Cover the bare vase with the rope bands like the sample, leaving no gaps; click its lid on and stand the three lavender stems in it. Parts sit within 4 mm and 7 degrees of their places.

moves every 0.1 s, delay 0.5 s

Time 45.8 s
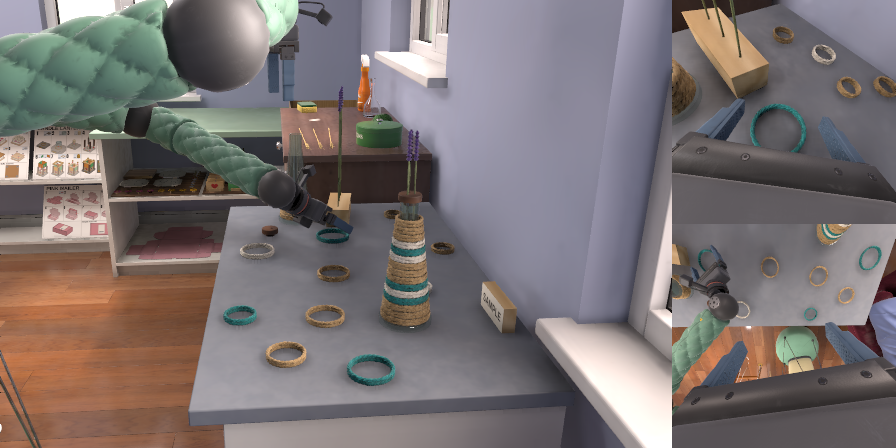C519 R475545557500600500530500405110e463510433 L502637635563558552563500422104e367573677

L500498499500500500472
hold
hold
L499498499
hold
hold
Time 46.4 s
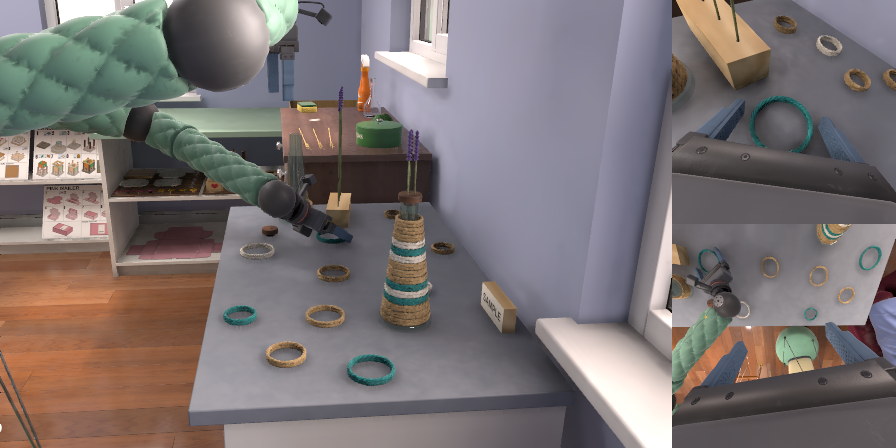C519 R475545558500600500530500405110e463510433 L502642635563558552563500422104e367576676

L499493499
L499484499
L496470501
L492456504e497481507
L488447507500499500500e493476510
L486443508500498500500e492476510
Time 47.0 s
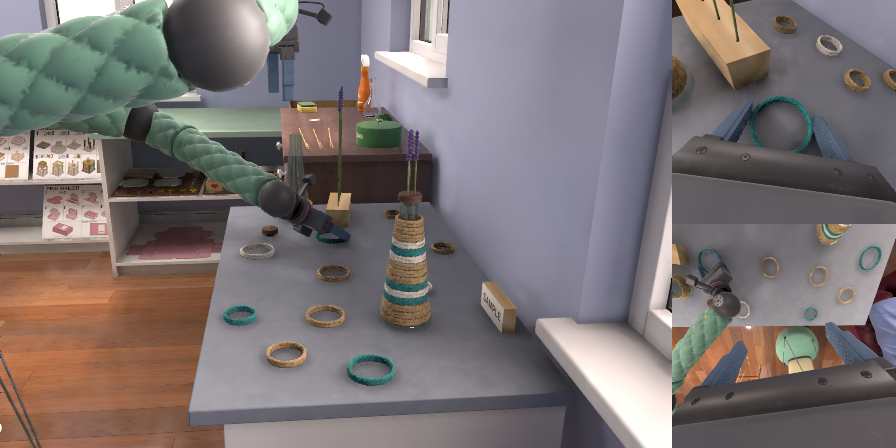C519 R475545558500600500530500405110e463510433 L502642635563558552563500422084e367576676

L484443509500498500500e490478510
L484442510501498500500e489478510
L484443510501497500500e491479508
L484442511500497500500e490478508
L482443513500497500500e487478509
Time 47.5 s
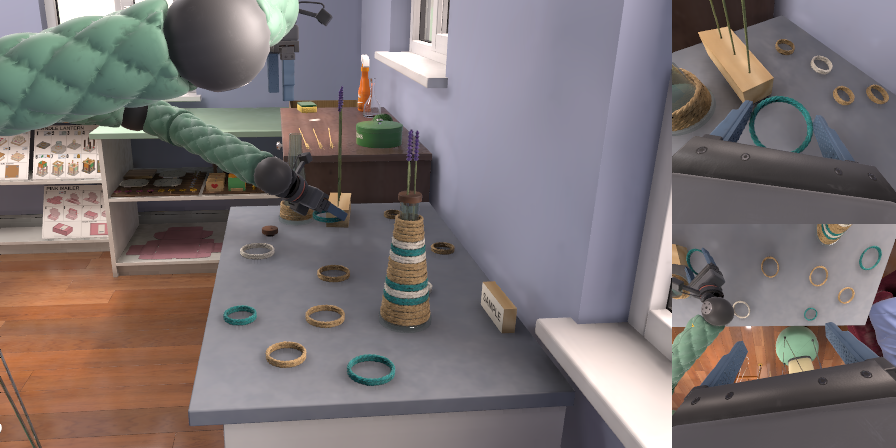C519 R475545558500600500530500405110e463510433 L499626637563557552563500423084e364567681

L481444519500497500500
L480453527500496500500
L479463537500496500500
L481478540500497500500
L484490537500498500500
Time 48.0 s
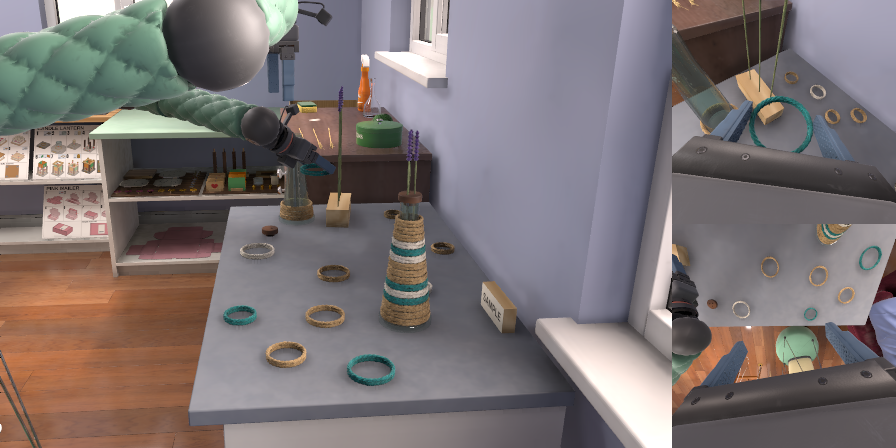C519 R475545558500600500530500405110e463510433 L492598642561557554566500425084e356555687

L488498531501498500500
L490502524
L493503517
L495503511
L497502507500499500500e501499500
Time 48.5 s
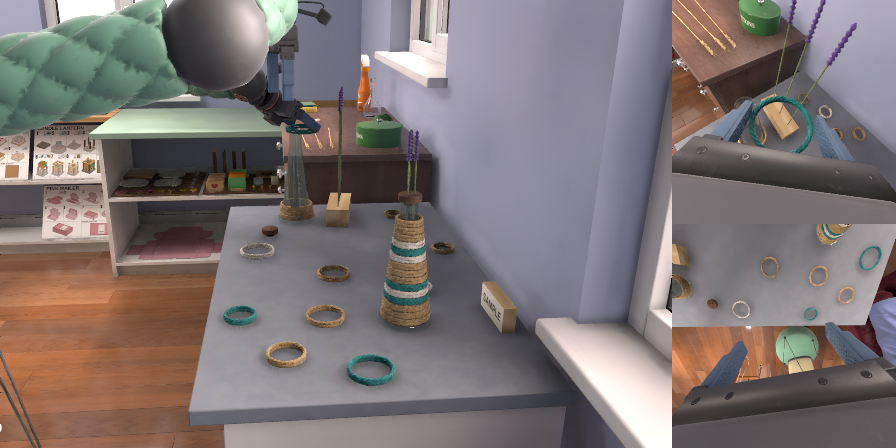C519 R474545558500600500530500405110e463510433 L482577658558557558571500429084e343546693

L498501503e504499499
L499499500
hold
hold
hold
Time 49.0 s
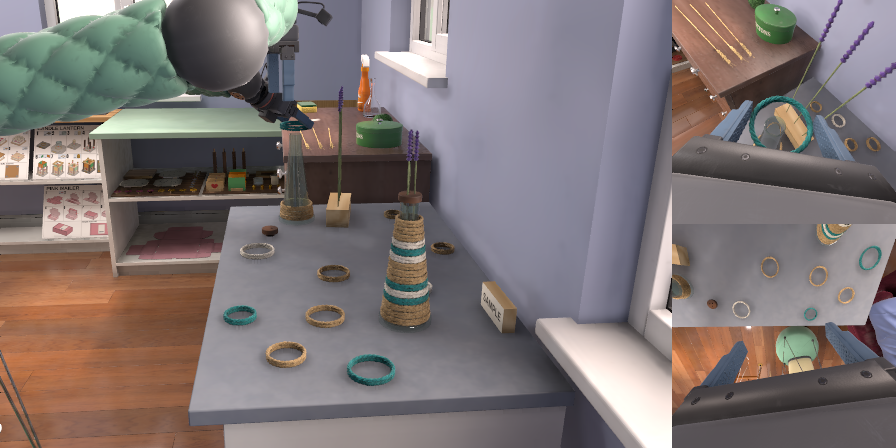C519 R475545557500600500530500405110e463510433 L478578670557557559572500430084e334547696

L499506499
L499515499
L499528499
L499536499
L499545499
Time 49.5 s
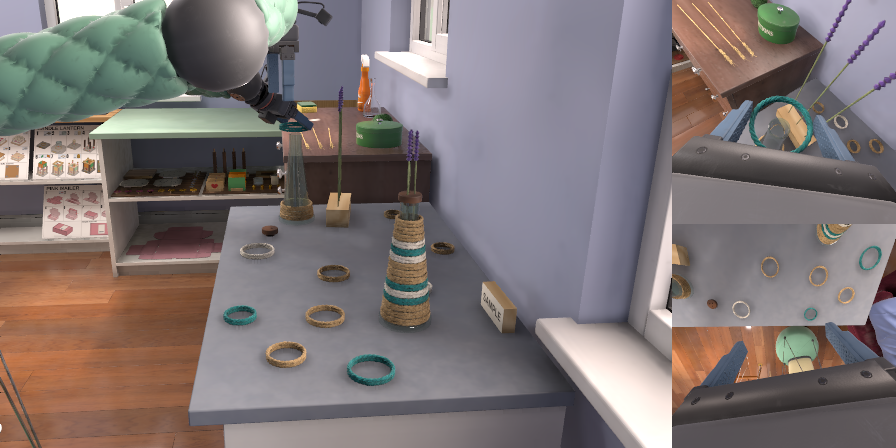C519 R475545558500600500530500405110e463510433 L477579671557557559572500431084e333546696

L499548499
L499550499
L499549498e509520495
L499547498e509518495
L500545498e511518494
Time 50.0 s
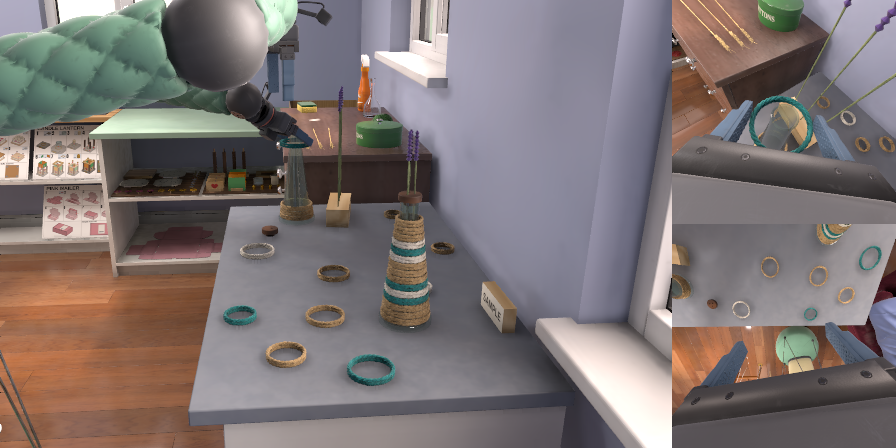C519 R475545558500600500530500405110e463510433 L477592672556557559572500431084e334550696

L500535499
L499525499
L498516499
L499509499500500500516
L500502498
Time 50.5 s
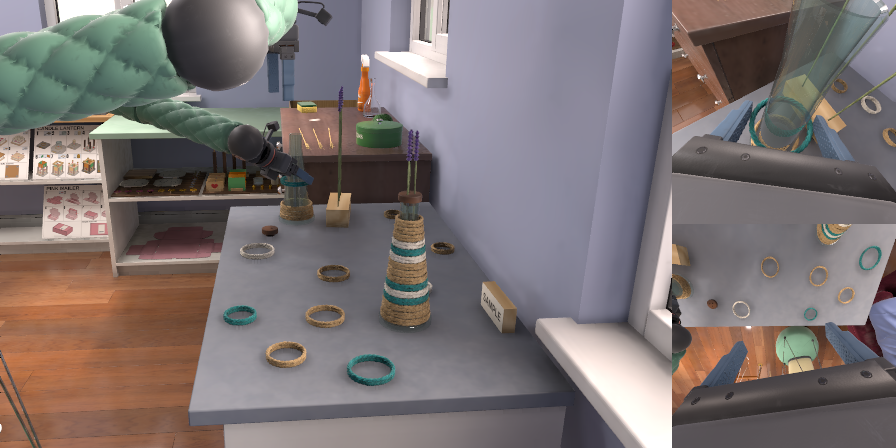C519 R475545558500600500530500405110e463510433 L477616671557557559572500431084e335559695

hold
hold
L499498499
hold
hold
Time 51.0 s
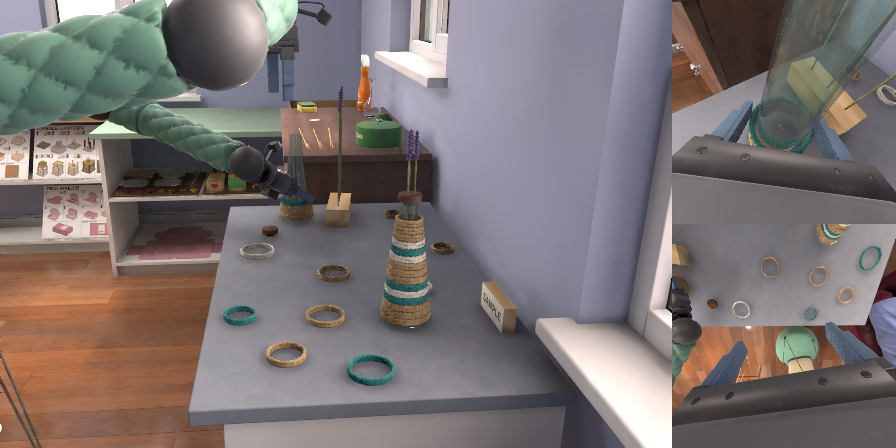C519 R474545558500600500530500405110e463510433 L477629672557557559572500431094e336564693

L495494494
L490489487
L485488475500501500500
L483490464500503500500
L483495455500504500500
L485500450500505500500e512507495
L486504448500505500500e516507494
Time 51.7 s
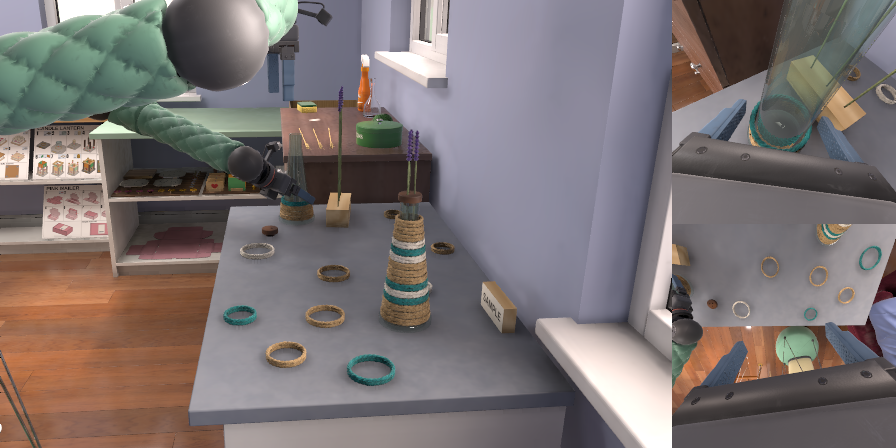C519 R475545558500600500530500405110e463510433 L477629671557557559572500431100e336564693

L487504447500505500500
L487504447500505500500
L486504447500505500500
L487504450500505500500
L489503456500505500500
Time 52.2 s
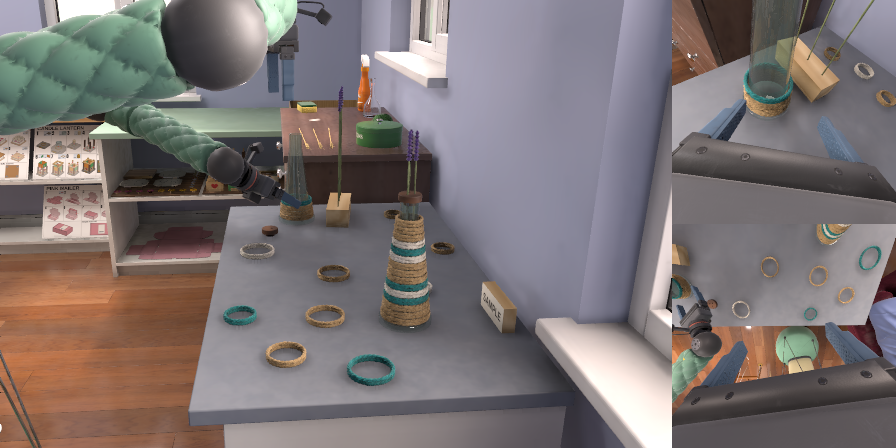C519 R475545557500600500530500405110e463510433 L468627650560557555568500427100e336565693

L491503462500504500500
L492502467500503500500e517508491
L494501474500502500500e516505492
L495500480501502500500
L495500485
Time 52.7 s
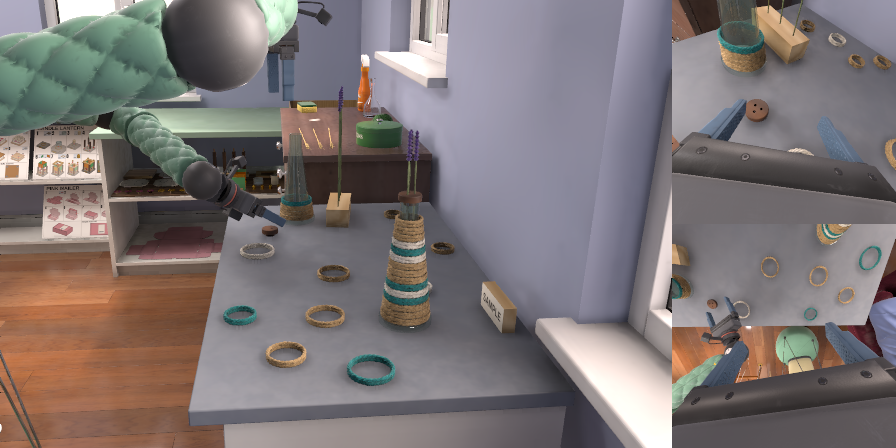C519 R475545558500600500530500405110e463510433 L461629624565557550561500421100e344570690

L497500489500501500500
L498499493
L499499497500501500500
L499498498
hold
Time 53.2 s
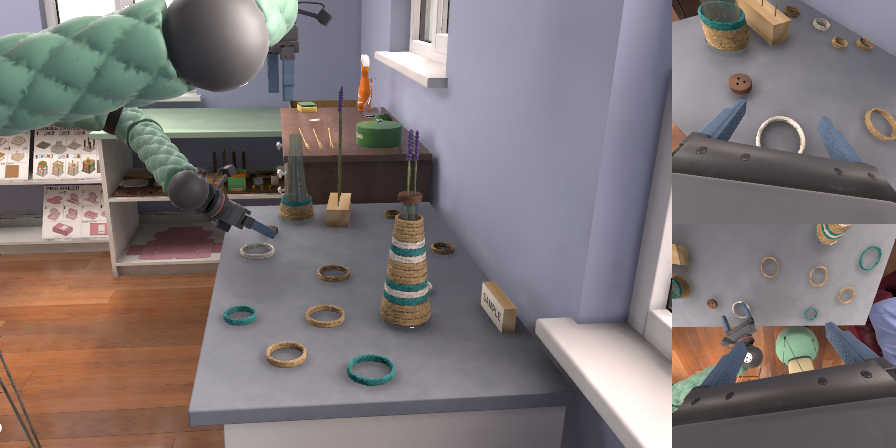C519 R475545558500600500530500405110e463510433 L458631611567557547558500418100e350574686

hold
hold
L499507499
L499515499
L499522499
L500521499
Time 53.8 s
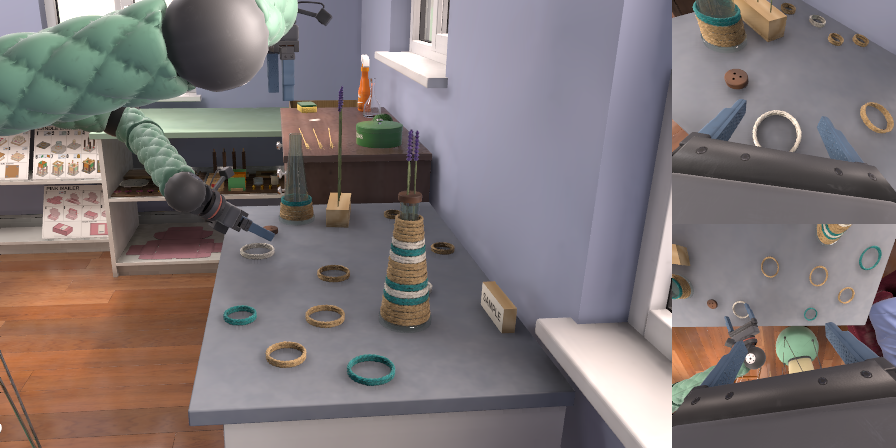C519 R475545558500600500530500405110e463510433 L457631608568557546556500417100e352574685

L499517499
L499510499
L499504499
hold
hold
L500499499500500500472
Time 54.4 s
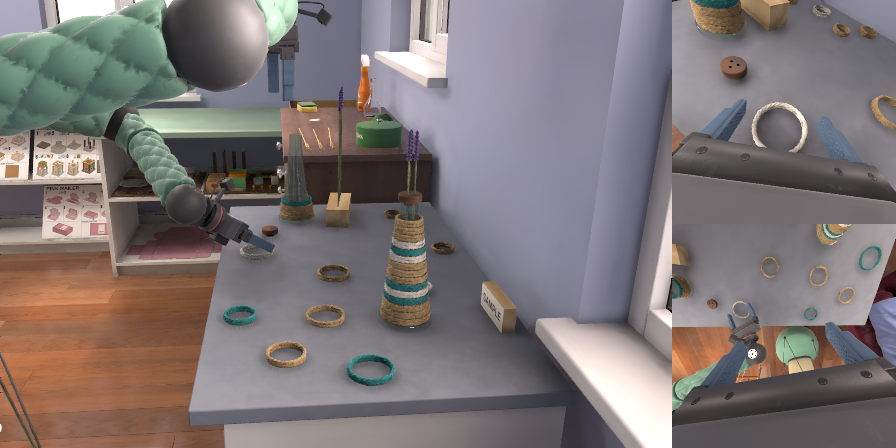C519 R475545558500600500530500405110e463510433 L457639608568557546556500417100e352578684

hold
hold
hold
hold
hold
L499493499
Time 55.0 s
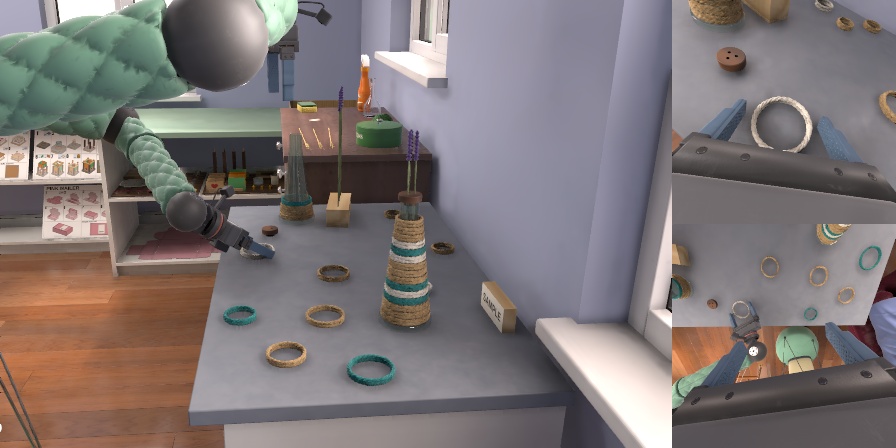C519 R475545558500600500530500405110e463510433 L457642608568557546556500417100e351580684

L499484500
L501471505
L504460512e497477508
L506452520
L507450525
L508450529
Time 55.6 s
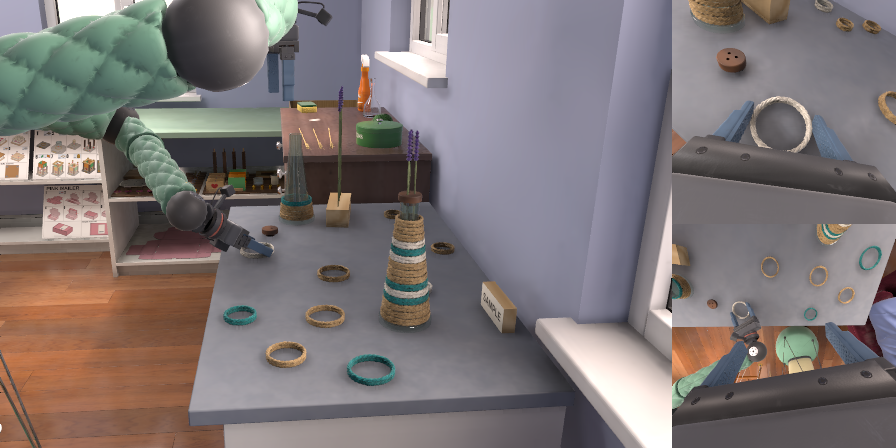C519 R475545558500600500530500405110e463510433 L457641608568557546556500417081e351580684

L509449531500499500500
L508451531
L508450533
L508451533
L508452534e485478507
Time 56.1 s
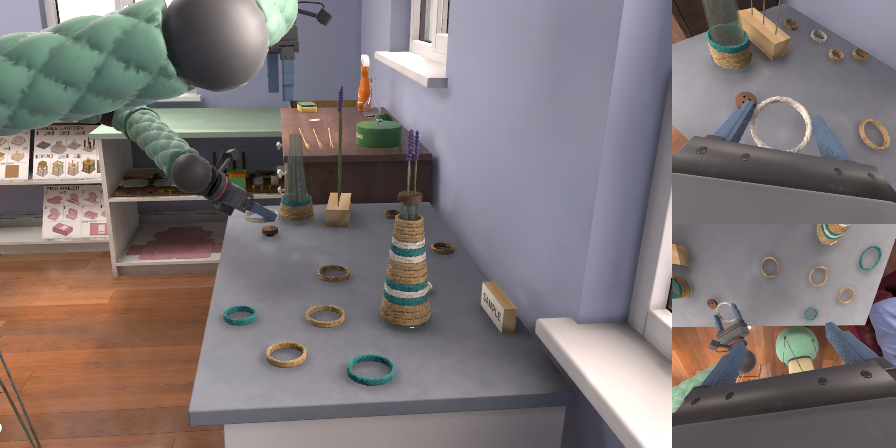C519 R475545558500600500530500405110e463510433 L460620618568557546556500417081e347568689

L509453536501499499500e487477506
L510457539e487482505
L512464542500499500500e490487503
L514471544500499500500
L514480542
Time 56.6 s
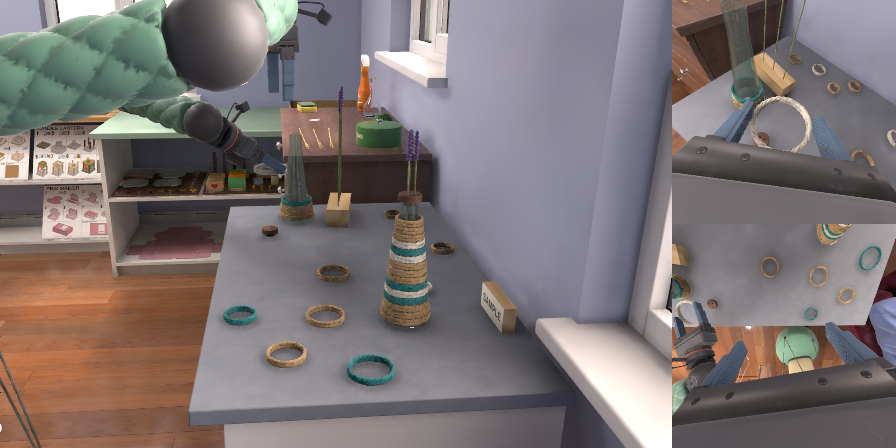C519 R475545558500600500530500405110e463510433 L465596635567558546557500418081e337555695

L513491537
L512497529500499500500
L509502522
L507503516
L504504511
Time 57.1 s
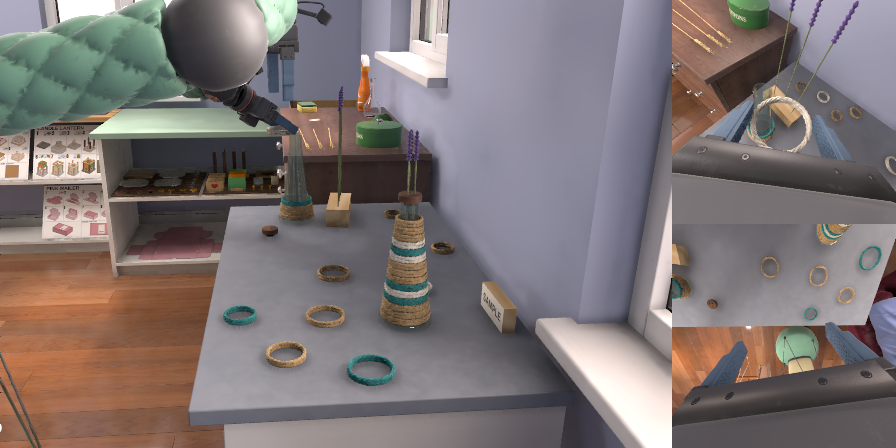C519 R475545558500600500530500405110e463510433 L471578656567557548558500419081e329546698

L502502506
L500501502
hold
hold
hold
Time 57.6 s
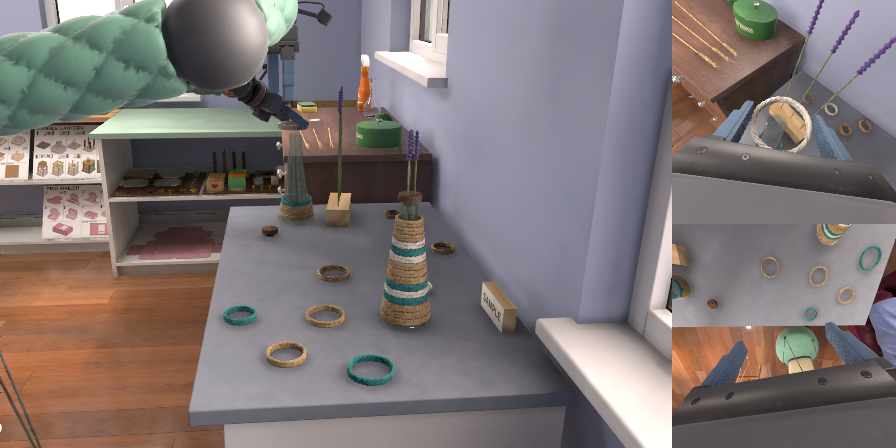C519 R475545558500600500530500405110e463510433 L477578669566558548559500419081e327546698

hold
L500507499
L500518499
L500533499
L500543499e506515498
L499554499e508517497
L499555499
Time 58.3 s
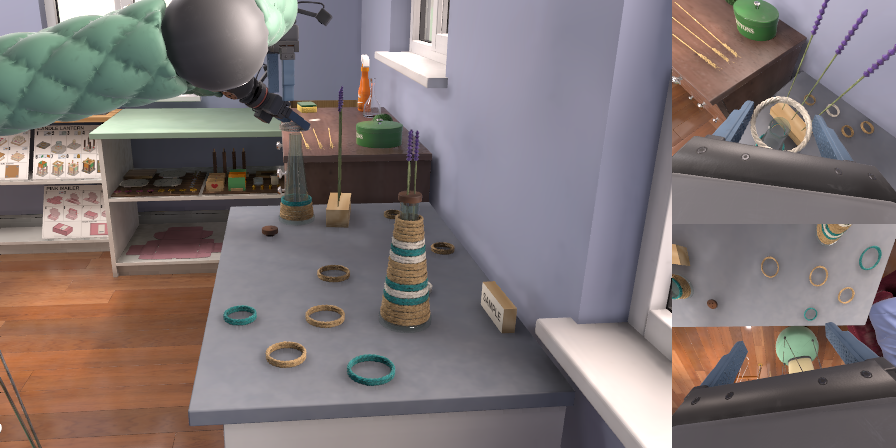C519 R475545558500600500530500405110e463510433 L477579671566557548559500419081e326546698

L499554498
L499551498
L499543499
L499533499
L499520499
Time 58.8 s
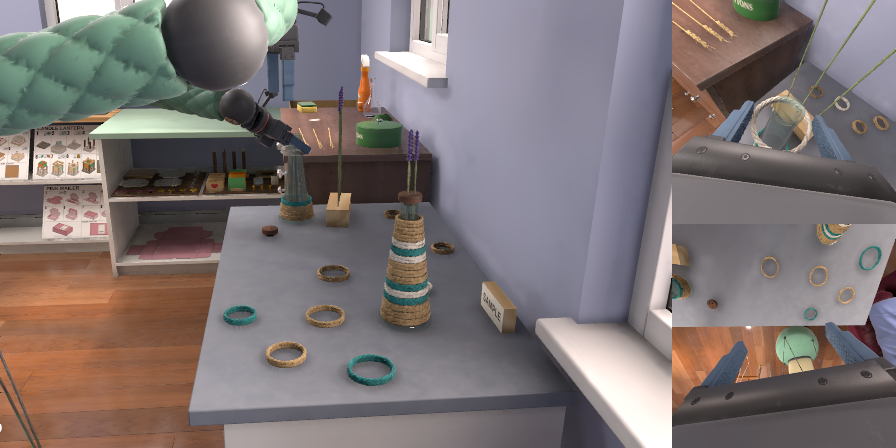C519 R475545558500600500530500405110e463510433 L478598671566557548559500419081e327552698

L499512498500500500516
L499503498
hold
hold
L500498499
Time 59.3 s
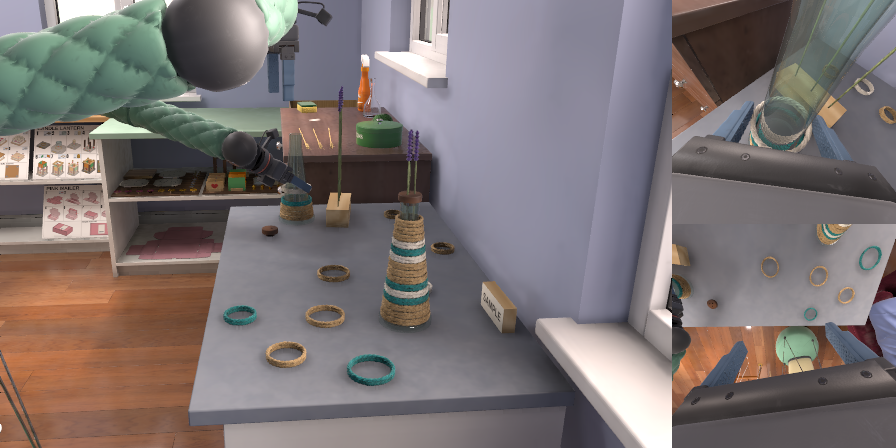C519 R475545558500600500530500405110e463510433 L478621671566557548559500419081e329561696

hold
hold
hold
L493493494
L487487487
L482479476
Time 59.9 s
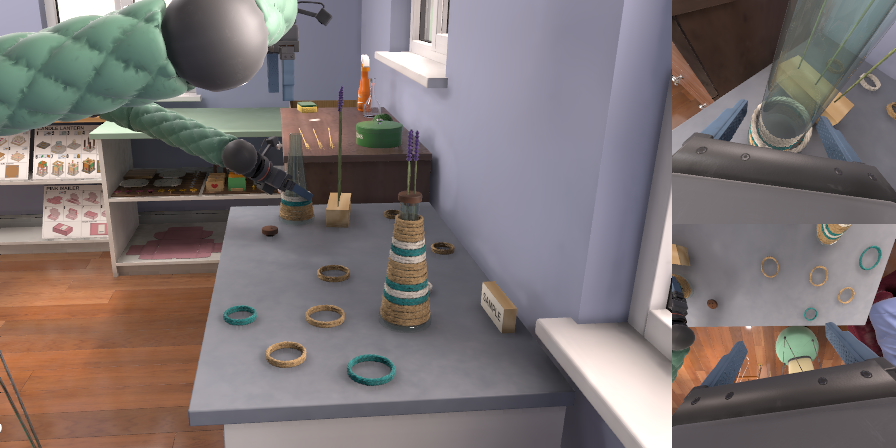C519 R475545558500600500530500405110e463510433 L478626671566558548559500419097e329563696

L481475465500498500500
L486475454500497500500e518497496
L494479448501497500500
L501483445501497500500
L505486444500496500500
L509488443500496500500
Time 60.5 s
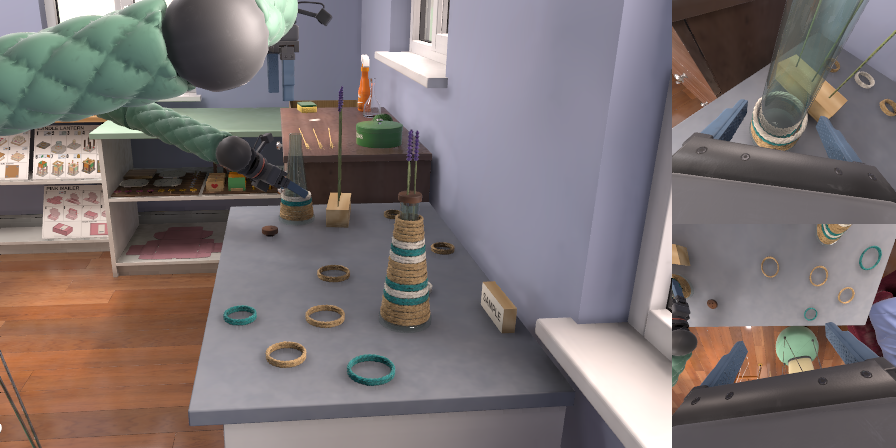C519 R475545558500600500530500405110e463510433 L473622666566557548559500419097e327562696

L511490444500497500500e552509478
L512492444500497500500e553508475
L513493443500497500500e555509471
L515495442500497500500
L515496444
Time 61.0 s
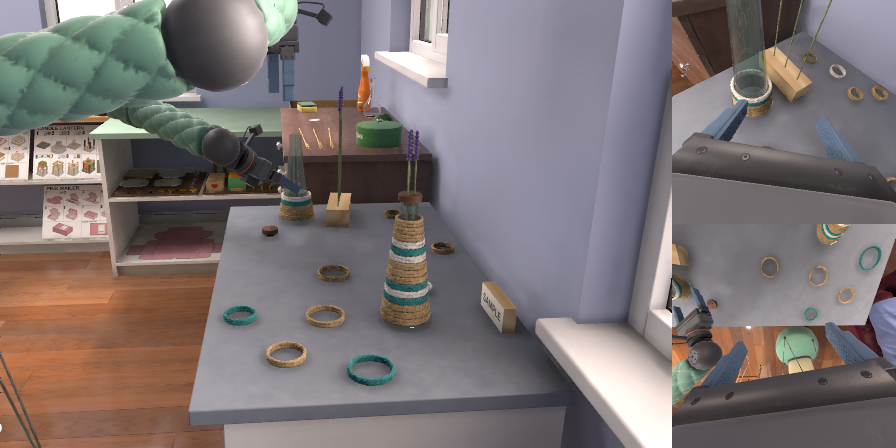C519 R475545557500600500530500405110e463510433 L470613641564557552563500423097e340562693

L515498444500498500500
L515499443
L516501444
L516502443e545511456
L516504443e542509456
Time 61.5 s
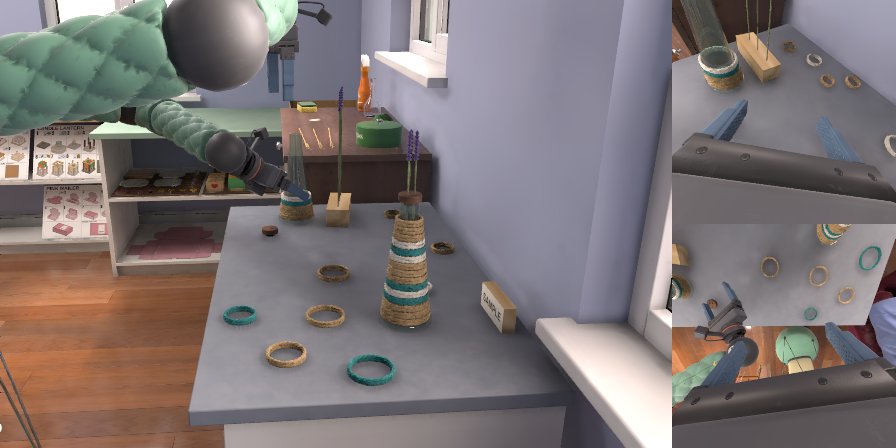C519 R475545557500600500530500405110e463510433 L477610612561557555567500426097e365566680

L516505444
L516506446500501500500
L516507445500502500500
L516508444500503500500
L516509445500504500500
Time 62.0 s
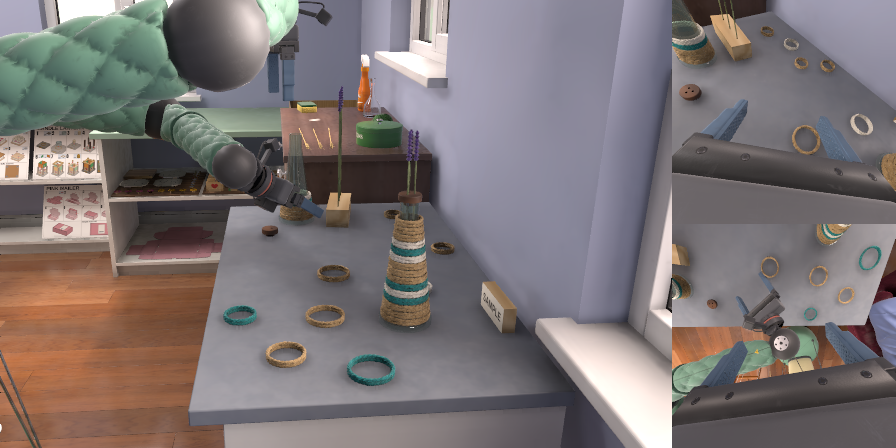C519 R475545557500600500530500405110e463510433 L485610583559557556569500428097e389572661

L516509445500505500500
L516510445500506499500
L516510445500507499500
L517510446500508500500
L517510446499509500500
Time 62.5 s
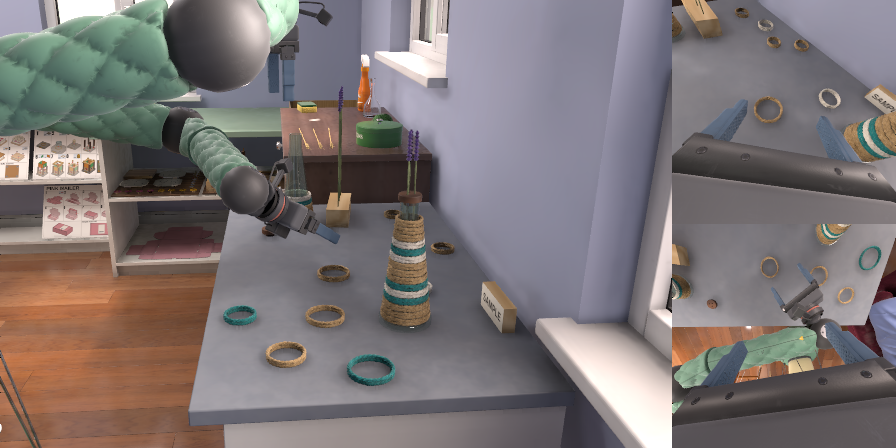C519 R475545557500600500530500405110e463510433 L493614557560557556568500426097e406576637

L517511445499510500500
L517510446500511500500e513502459
L517510445500513499500e512500460
L516509446499514499500
L515509451499514500500
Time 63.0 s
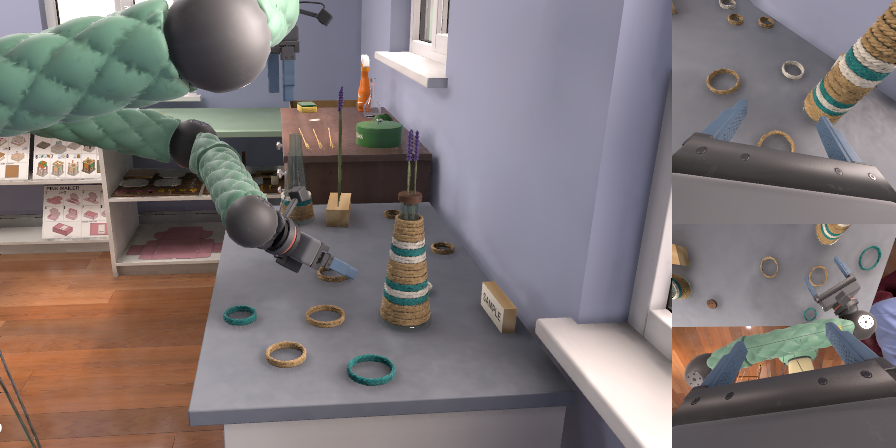C519 R475545557500600500530500405110e463510433 L502620526566557549559501420097e417580615

L513507457499512500500
L511506464500511500500
L508504472500509500500
L506503479499507500500
L504501485499506500500
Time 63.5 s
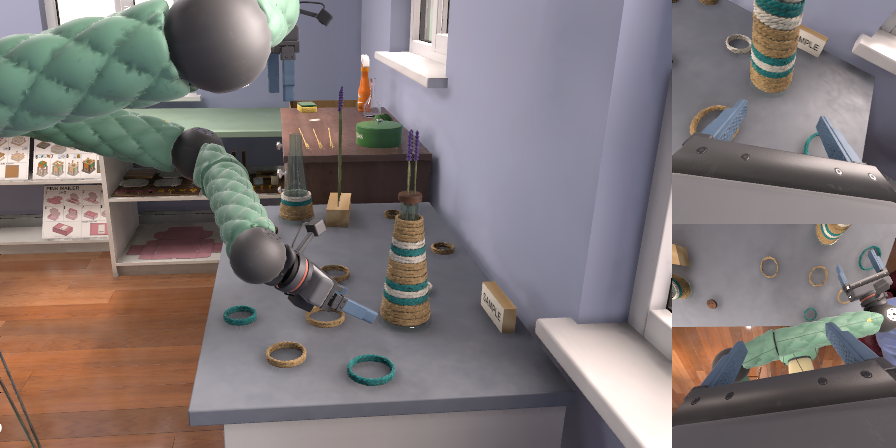C519 R475545557500600500530500405110e463510434 L510626500573557537544501410097e423580594

L502500490500504499500
L501499495500502499500
L500499497
hold
hold
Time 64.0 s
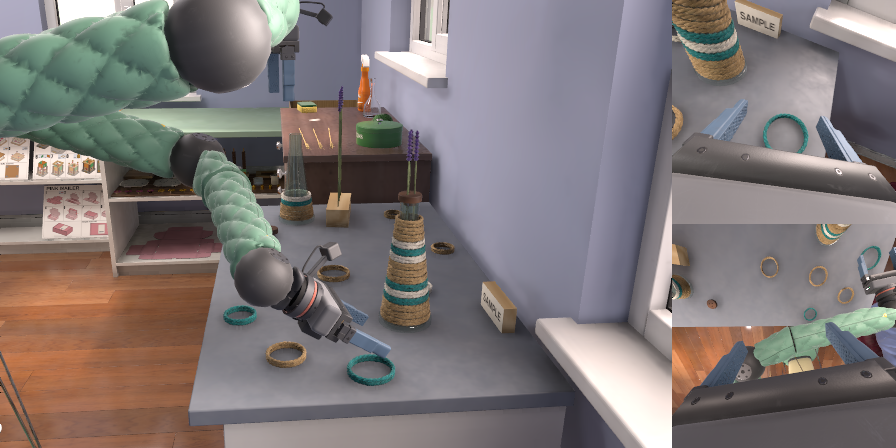C519 R475545557500600500530500405110e463510434 L517630480579557523527501404097e425581582

hold
hold
L498498501
L498498502
hold
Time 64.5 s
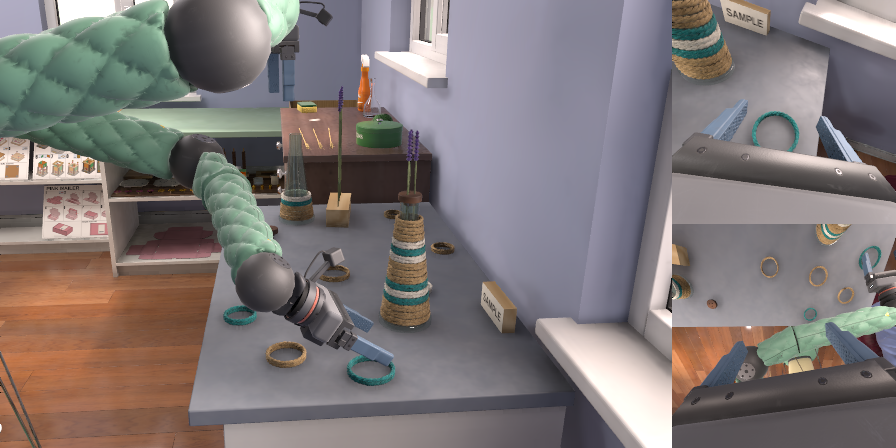C519 R475545557500600500530500405110e463510434 L518631476580557518522500403097e425581581

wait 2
L499507501
L498515501
L498521502
L499521501
L499518501
L498510500
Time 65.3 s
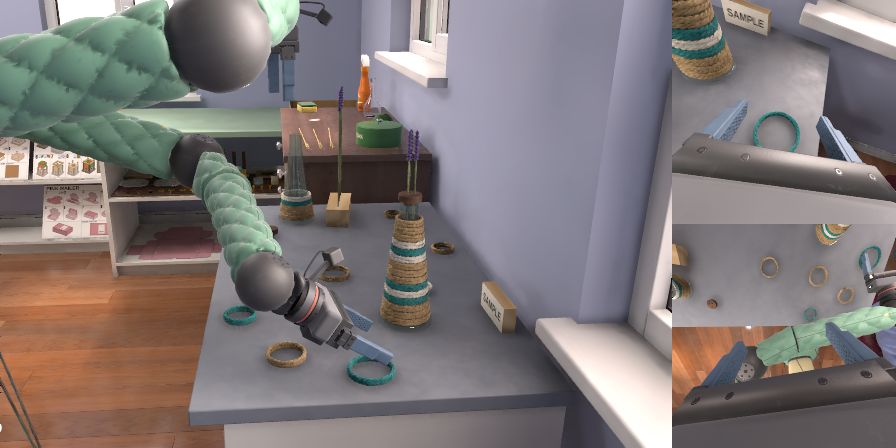C519 R475545557500600500530500405110e463510434 L518631476580557518522500403097e425581581

hold
hold
L499498501500500500473
hold
hold
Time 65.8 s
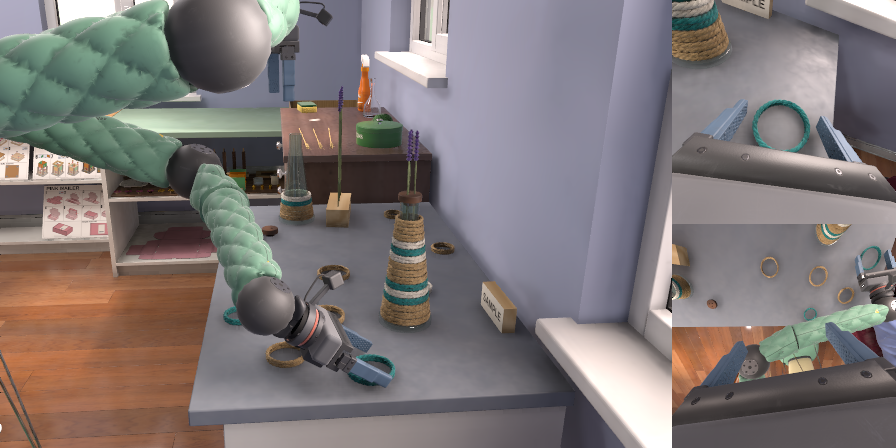C519 R475545557500600500530500405110e463510434 L518642477580557519523500403097e423586580

hold
L499497500
L499491501
L498484504500500500490
L495479515
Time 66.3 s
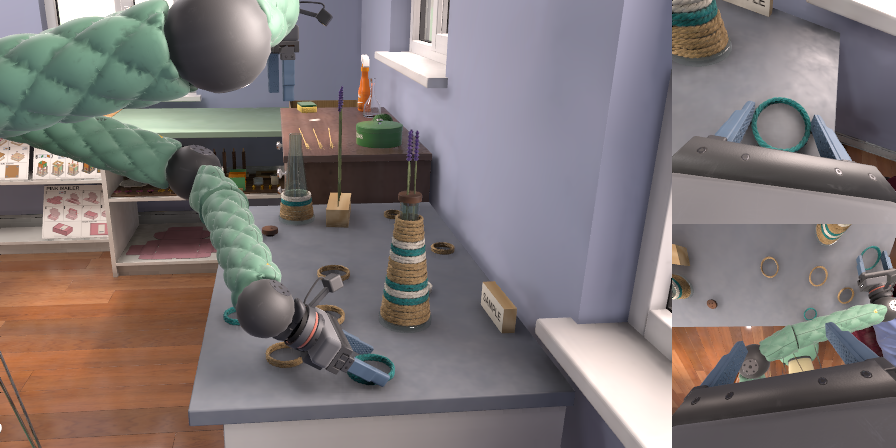C519 R475545557500600500530500405110e463510434 L518643477580557519522500403078e423587580

L493477527
L491476541
L489476548e494487546
L488477551
L488477552
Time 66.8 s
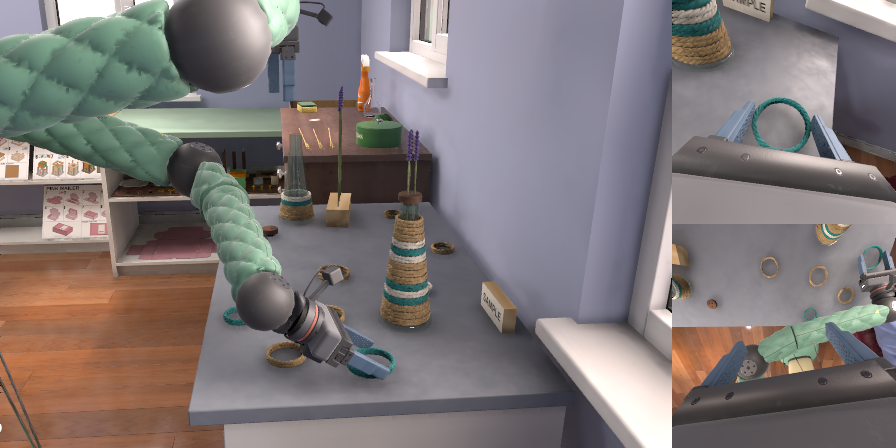C519 R475545557500600500530500405110e463510434 L517639478580557519522500403078e424585581

L488479551
L488479554
L488479554
L488480552
L488480553
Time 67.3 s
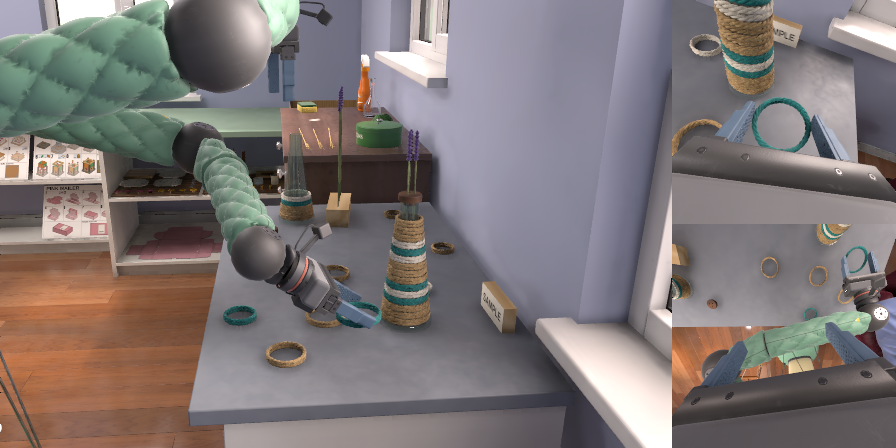C519 R475545557500600500530500405110e463510434 L513627500580557518522500402078e421578603

L488480552
L488480553
L487481552e473486541
L487481552e471484541
L488480554
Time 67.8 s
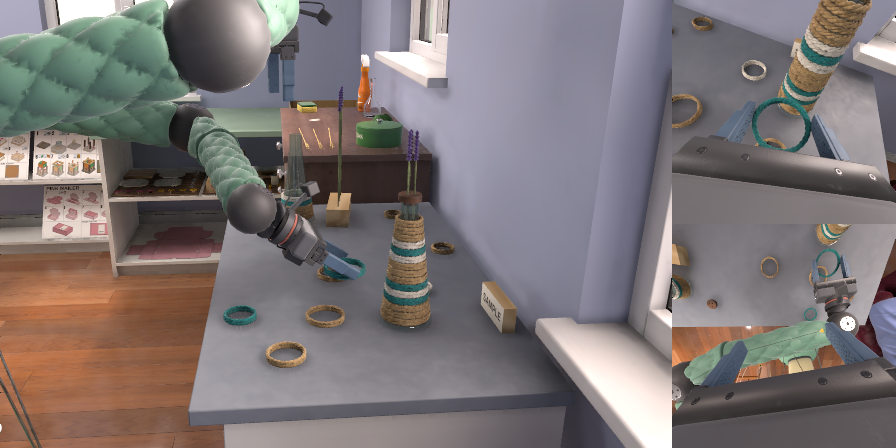C519 R475545557500600500530500405110e463510433 L507618527580557518522500403078e413572629

L488481553
L488480552
L488479553
L488480553
L488481551
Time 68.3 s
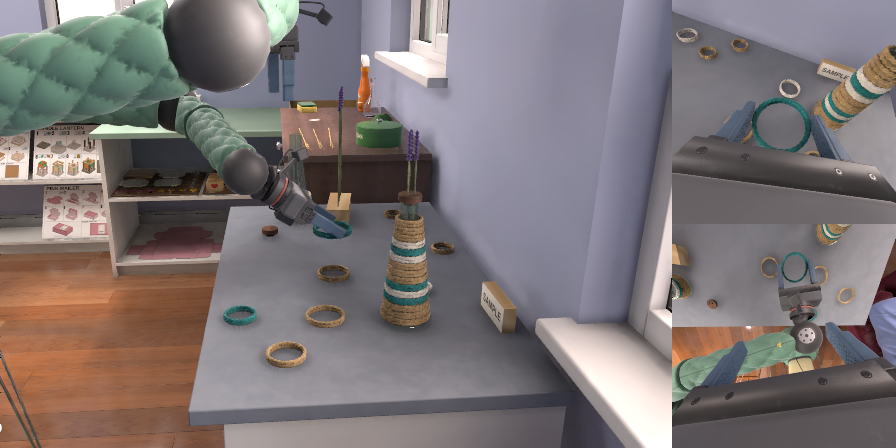C519 R475545557500600500530500405110e463510433 L502608554580557518522500403078e399564652

L488480552
L488480552
L488481551
L488481551e462487522
L488480552500499500500
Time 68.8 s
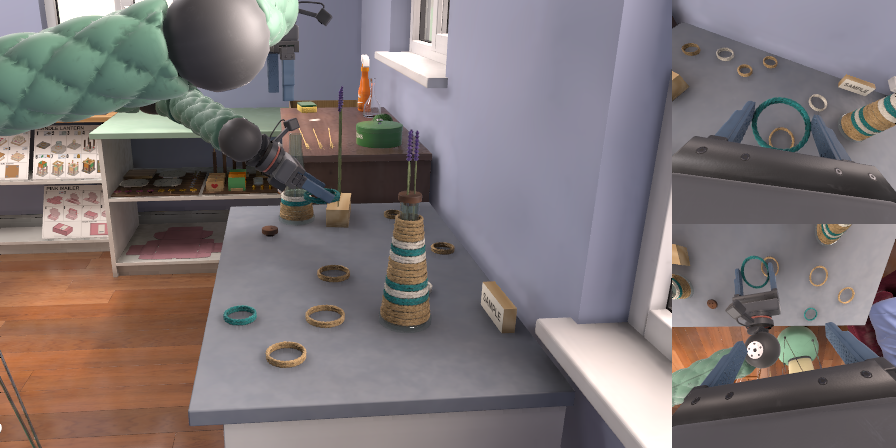C519 R475545557500600500530500405110e463510433 L496599582580557518522500403078e380557671

L488480551
L488481551
L488481552
L488483552
L487485553
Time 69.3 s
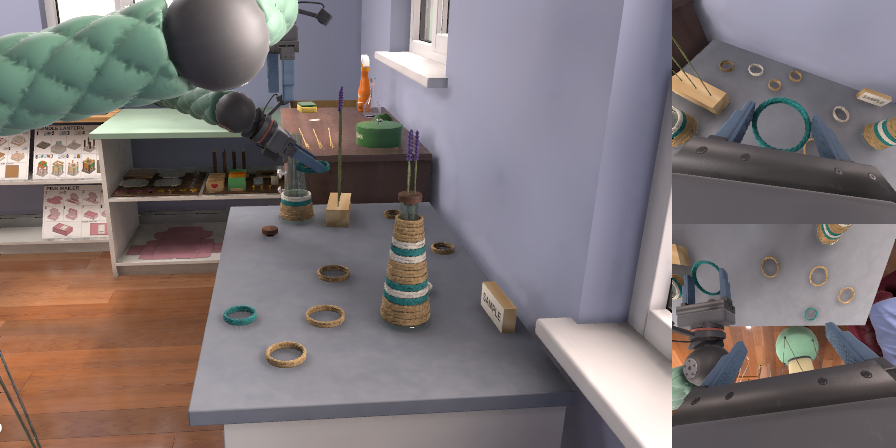C519 R475545558500600500530500405110e463510433 L491589610580557518522500403078e359550686

Re502505505 L487487552e467493509
L488490550
L489492547
L490497541
L492499533
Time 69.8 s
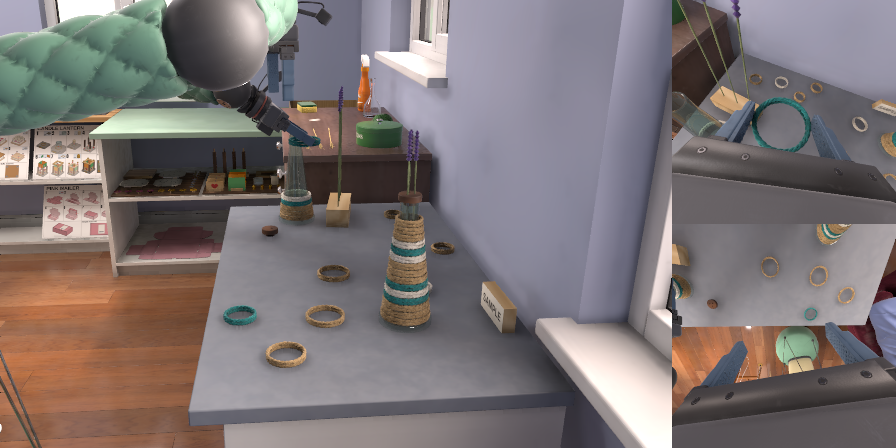C519 R474545558500600500530500405110e463510433 L485581637580557519523500403078e337544695

L494501525
L495501518
L496501513
L497500509
L498499504
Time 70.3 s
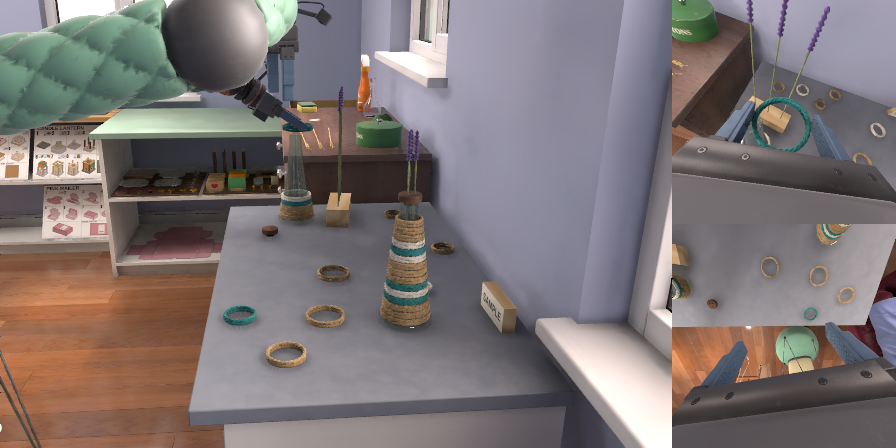C519 R474545558500600500530500405110e464510433 L480578662580557519523500403078e320542700

L498499501
L499499499
hold
hold
hold
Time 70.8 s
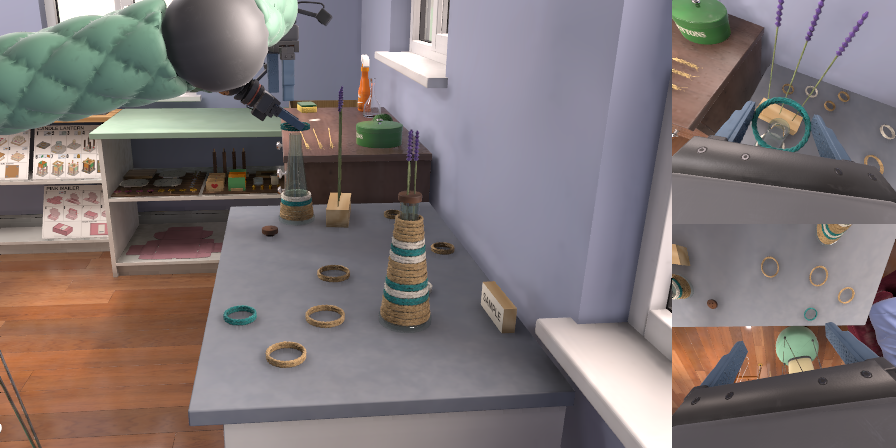C519 R475545558500600500530500405110e464510433 L478579670580557519523500403078e314542700

hold
hold
L499497497
hold
L500498497
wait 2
L499506499
L499516499
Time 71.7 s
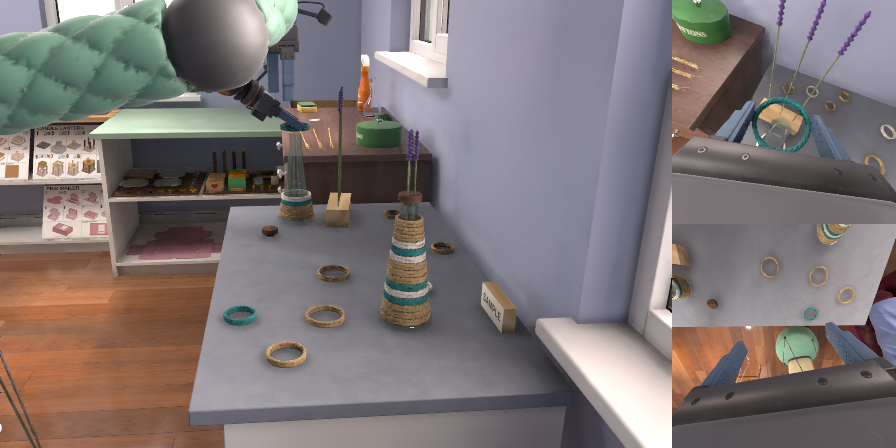C519 R475545558500600500530500405110e464510433 L478579670580557519523500403078e314542700

L499530499
L499542498e508513499
L499550498e510517498
L499551499e513518497
L499550499
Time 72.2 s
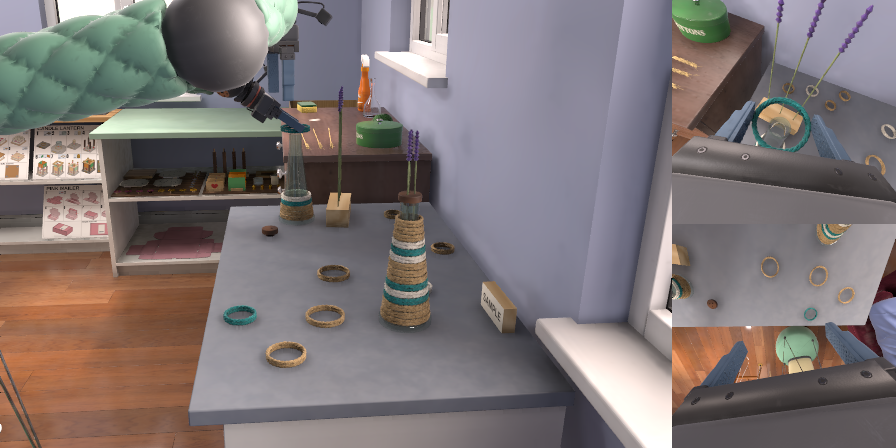C519 R475545557500600500530500405110e464510433 L478581670580557519523500403078e314543700

L499549498
L499540498
L499531499
L499518499
L499511498500500500517
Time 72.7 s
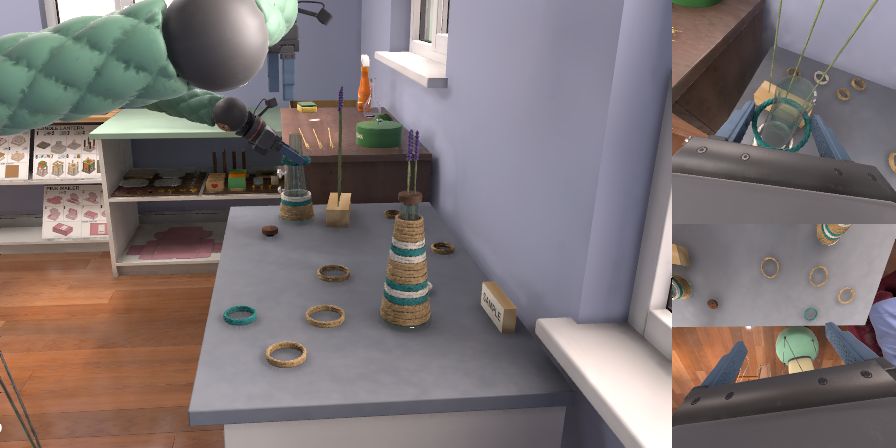C519 R475545558500600500530500405110e463510433 L478605670580557519523500403078e316549700

hold
L499500499
hold
hold
hold
